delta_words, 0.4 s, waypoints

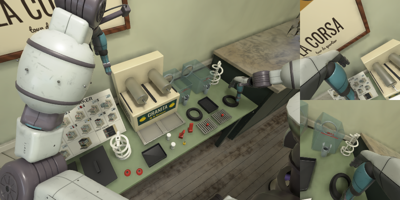R 575 770 730, 2 100 1, 1 -1 100, 113, tips 21 -10 153, 30 120 156, 6 127 154. L -192 322 481, 0 100 0, 54 0 -84, 119, tips 21 14 152, 30 -130 154, 6 -130 154. Base. Camera 869, -2 75 66, 100 2 0

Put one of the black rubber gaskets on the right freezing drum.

R right 7 down 75 away 2 ccw 1 tipleft 1 open 1t500500500i500505498 L right 0
